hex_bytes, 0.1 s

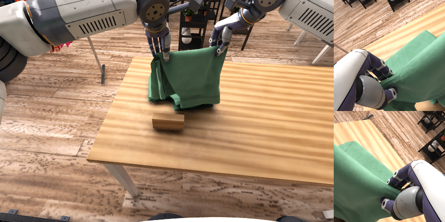R 182 276 516, -10 99 -7, -37 3 93, 8, tips 17 38 123, 21 62 125, 4 62 125, -13 58 122, -27 59 109. L -1 277 480, 12 99 -2, 2 -3 -100, 7, tips 15 -38 123, 21 -60 125, 4 -60 125, -13 -57 122, -28 -58 109. Base. Head -4 50. Camera 541, 0 77 64, 100 0 0

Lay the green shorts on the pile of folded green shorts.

7F482084C80E806801FFF8008008008008008008008008008008008008008008007F17E78507F0800800FF9800800800800800800800800800800800800800800800800800800800800
